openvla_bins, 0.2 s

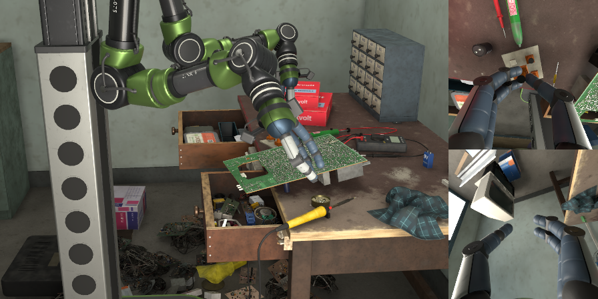R 164 36 1102, 56 81 16, 22 -33 92, 34, tips 0 -26 145, 12 25 146, -12 25 146. L 203 -121 1881, 1 94 35, 15 34 -93, 3, tips 0 11 145, 12 -11 146, -12 -8 146. Base. Camera 637, -1 -94 -34

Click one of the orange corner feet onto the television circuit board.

128 128 128 128 128 128 69 128 128 128 128 128 128 128 128 128 143 127 89 130 133 127 0 128 126 127 128 130 127 128 129 128 128 128 128
